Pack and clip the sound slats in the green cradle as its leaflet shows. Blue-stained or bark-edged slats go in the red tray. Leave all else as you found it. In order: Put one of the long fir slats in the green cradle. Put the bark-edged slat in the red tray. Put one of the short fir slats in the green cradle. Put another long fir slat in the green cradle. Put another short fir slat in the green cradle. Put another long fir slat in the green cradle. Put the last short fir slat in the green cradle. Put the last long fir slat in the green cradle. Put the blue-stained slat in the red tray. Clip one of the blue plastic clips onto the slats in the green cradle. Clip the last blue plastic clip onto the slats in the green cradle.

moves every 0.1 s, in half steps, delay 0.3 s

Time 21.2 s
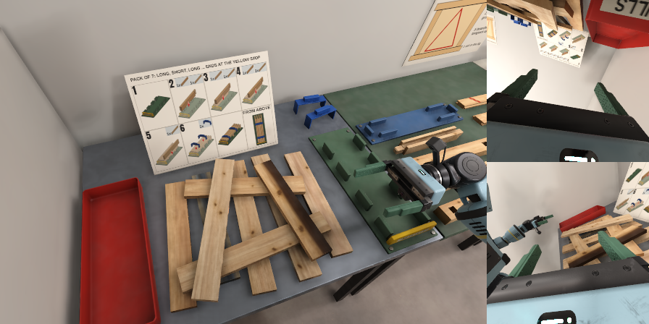C551 R570625336403507478480518596110e661639283 L459636272500507600400504500110e518629169

hold
B502498502
B509492506
B517484513
B525477519
B530472523
B534469525
B534469525
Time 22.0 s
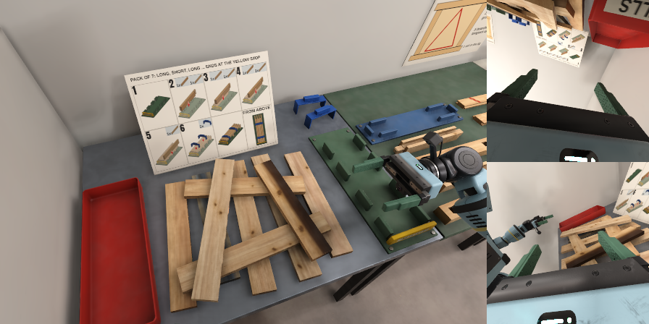C551 R571625342403507475476518596110e664639293 L462636275497507600400504497110e525629174

B532471524
B528475521
B522480517
B514487511
B506495505
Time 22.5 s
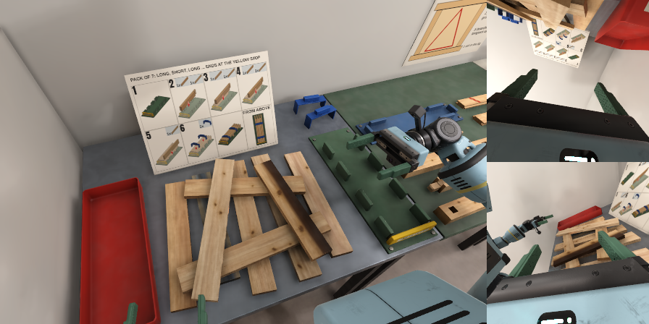C551 R573626362406506466468518593110e670639320 L470636285488507599401504488110e542629189

hold
hold
hold
hold
hold
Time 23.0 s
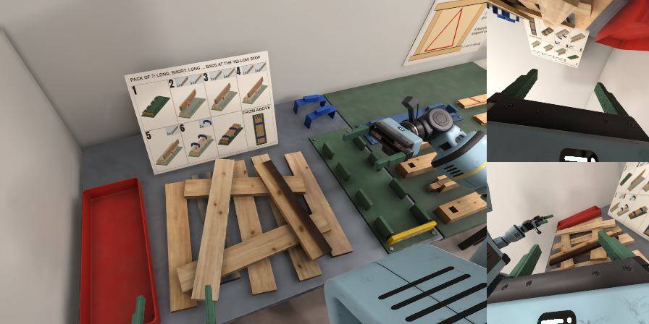C551 R572625365407507464466518592110e670639326 L471636286486507599401504486110e545629193

hold
hold
R501500502512496502500 L504502509498506510500
R504502505526492504493 L509502520494514522496
R506504510540486507500 L512504530492520534500
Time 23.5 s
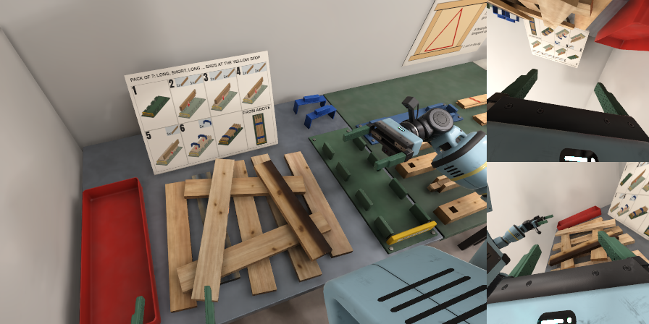C551 R573625365407507464466518592110e670639326 L471636286486507599401504486110e545629193

R509506511551480509495 L517506534489526541497
R510506513561478511500 L518506538490528548500
R510506513564476514495 L516506539490530550497
R510506513563474517500 L515506537493530551500
R507504512563474517495 L515506535495528550497
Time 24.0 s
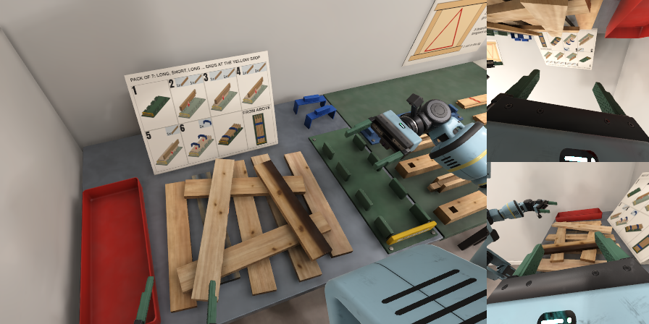C551 R575626368412516456454479586098e669635332 L475637294502512599404472506103e536631195

R507506512564474519500 L513506531496528552500
R506504510562472519495 L513504531496528552497
R506506510562472519500 L511504530497528551500
R504504509561472522495 L510506528499528550497
R503504507561472522500 L508506525500528552500
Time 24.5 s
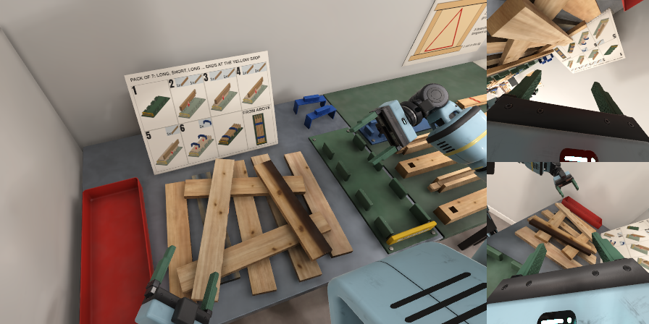C551 R577628371419531449445430545084e667631340 L478639304520523595433432530094e524633199

R500502506562472524495 L507506523500528552497
R499502507562472524500 L506504524502528551500
R499504507559472523494 L507506523501528549500
R496504506559472523500 L507506521502526551500
R495502504562470524495 L505508522502526551495
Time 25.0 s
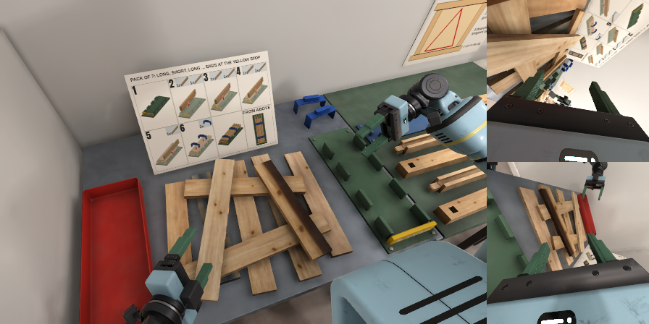C551 R577629373425544451459410484074e666628344 L480640311530535589482411541088e513632204

R493500503562470524500 L505508522502526551500
R491500504561472522495 L505508522502528551500
R489502505561472522500 L507512521502528551500
R489500505561472522494 L505512522502526551500
R486500504562474519500 L505512522500526552500
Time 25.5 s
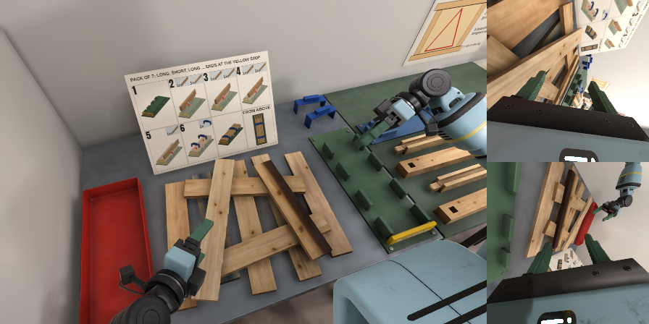C551 R576629374426554459488430429058e666626345 L482642316532549581535414537083e504630207

R484500502563474517495 L504514520500526552500
R480498504563474517500 L505514522500526552500
R479496507564474514495 L505514522500528552500
R480498509566474512500 L505516522498528553500
R478498509566476512500 L506518524497526551500
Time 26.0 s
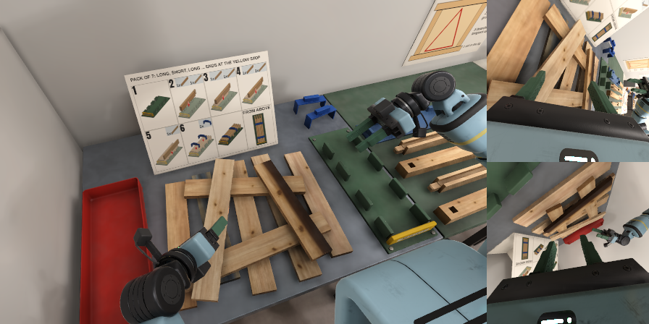C551 R571629375425561475518482403047e667626345 L483646322524562575579443522083e496627210

R478496509562478509500 L506516524497526549500
R479496511558480504500 L505516522494526548500
R482496510546486502500 L503512518495520539500
R487498505533490501500e497504497 L504510514497514529500
R494498502518494501500 L502506506500508515500
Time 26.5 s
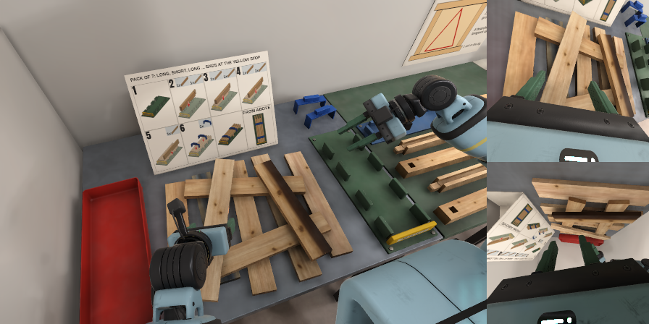C551 R566629378423564495538540417042e668625345 L484650329510572568599486500083e488623215

hold
hold
R500502500
hold
hold
R494500502511498500500 L496518512498498501500
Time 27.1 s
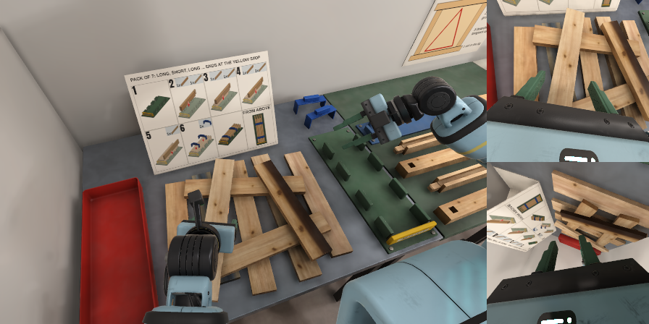C551 R564628379423564501542552426042e668626345 L484651331505574567600500493083e486623217

R492498506522494500500 L493536525498498501497
R489498509530492498500 L492544527500498500500e515524524
R487498510533490497500 L493544518500498500496
R486498508533490497500 L498540510
R487494510533492497500 L499532503501500502460
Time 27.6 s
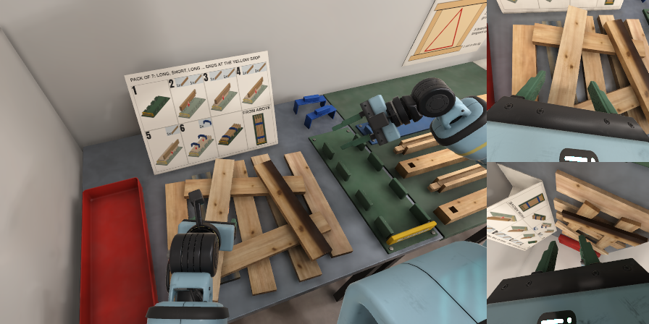C551 R563628380423564506544559433042e668625346 L484656334504575566600500494080e488626221

R488496512534492494500 L500520500501500502460
R486498512534490494500 L499508498500500500460
R484498513534492492500 L499504498499500498490
R485496511533492491500 L499504498500500500490
R485494511533492491500 L499506498500500500490
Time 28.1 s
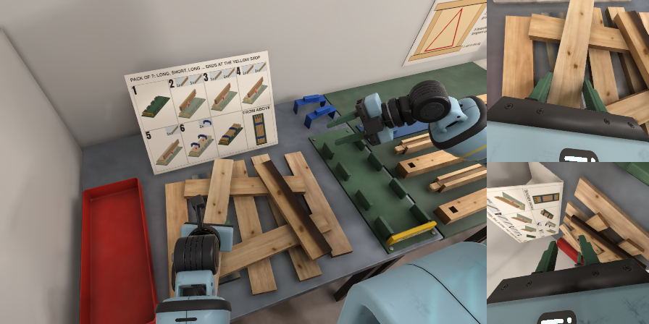C551 R559627382425563519552575459042e667623348 L483664336503574567600501494057e490628222

R486496512535492490500
R486496512535492490500
R486496512532492489500 L499502498
R485496515531494487500 L499484498
R485496515533494486500 L499462498
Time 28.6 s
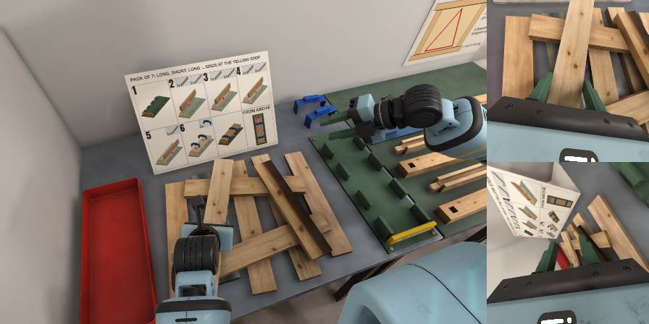C551 R555627385428561533561578488042e664621350 L483664336503574567600501494057e490628222

R486494512533494486500 L500444500
R488496512531494485500 L503448501500500500500
R489496511527494487500 L501466502
R489498511523494488500
hold
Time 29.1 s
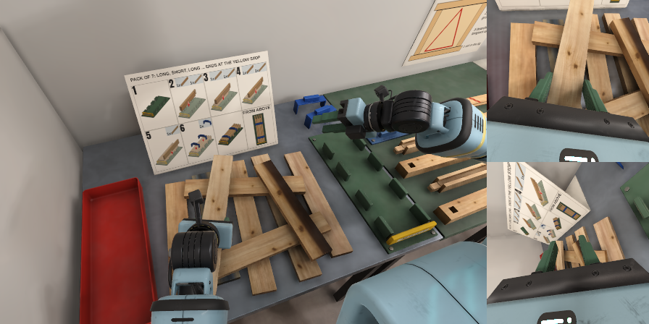C551 R551626389433558547570570515042e660618353 L483656336503574567600500495057e486626222

R498498501504500498500
hold
R500500500500500500500
L504498500499500498500
L524490510500496489500
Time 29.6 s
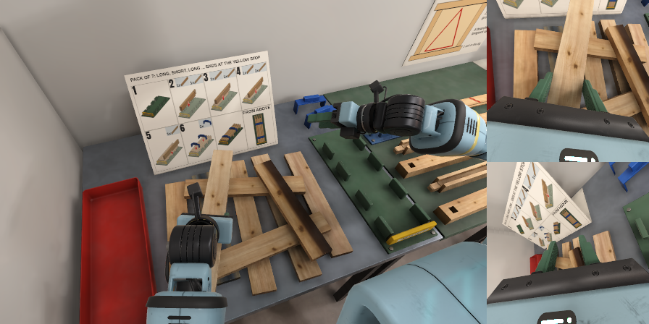C551 R550625391436556552574562526042e658617354 L483653336503574567600500495057e486625223

L546482522500492480500e519526529
L565476531500488474500
L574474536500486470500
L578476537502486469500
L577478535504488468500
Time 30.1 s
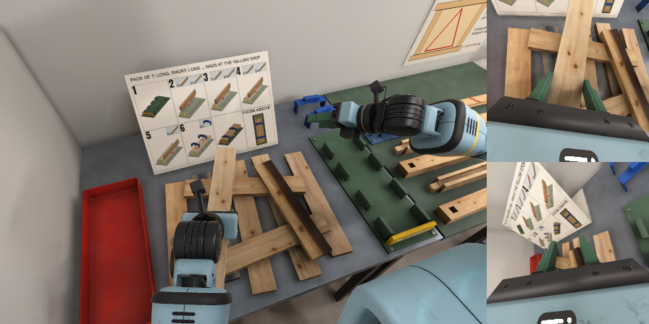C551 R550625391436556552574562526042e658617354 L490651339508574567600490499057e489630228

L577478535506486467500
L578480537505486465500
L576484537506486467500
L576486537507488469500e569532534
L577488535507488469500
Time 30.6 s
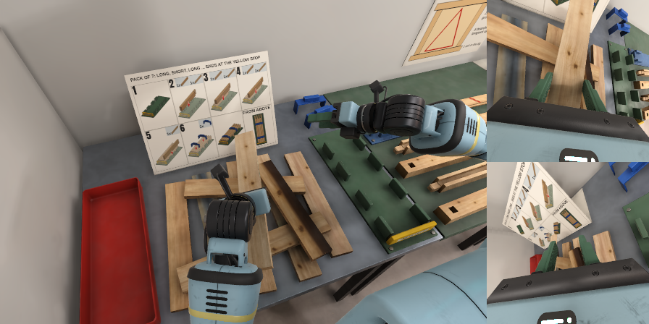C551 R550625391436556552574562526042e658617354 L511645349520568570592461511057e500639240

L576488536508486468500
L576492536508486468500
L576496536508486468500
L570498532510488472500
L557498526508490477500
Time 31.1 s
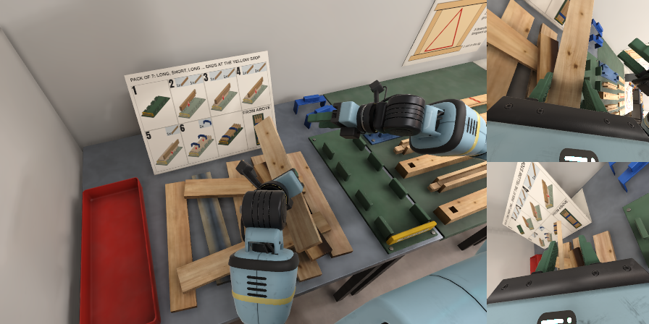C551 R550625391436556552574562526042e658616354 L531641359530556577574435519057e520647247

L532498515505494487500
L510500504
hold
hold
R488518498502500499495
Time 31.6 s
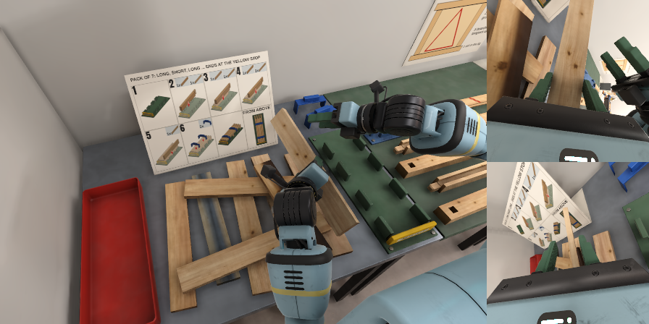C551 R550625391436556552574562526042e658616354 L545640365532545583558421520057e533649249

R477536497502498499491
R471544493502498499500e477522481
R474540494
R475534493
R481526495
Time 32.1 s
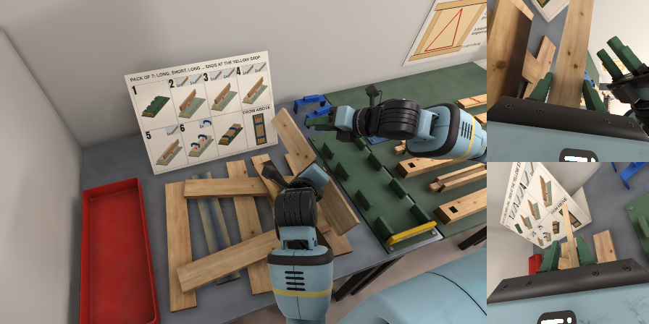C551 R546630391435556552574561527033e655619352 L545641365533545583558421520057e533649249

R490516496
R497506497500500500497
hold
R500500500500500500469
hold
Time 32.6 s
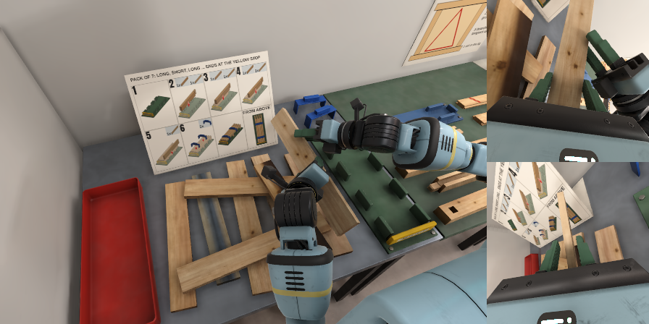C551 R542637389435555553574561527033e652621350 L545641365533545583558421520057e533649249

hold
hold
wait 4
L500500500500500500527
hold
hold
